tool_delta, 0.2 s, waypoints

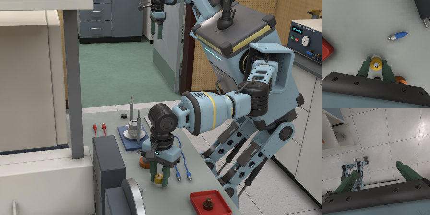R -5 501 2011, 0 100 0, -30 0 95, 110. L 23 697 996, -1 100 0, -83 -1 56, 31. Base. Camera 716, 2 42 91, 100 -4 0

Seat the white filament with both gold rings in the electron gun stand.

R500500500 L500500499500499500488 B500500500
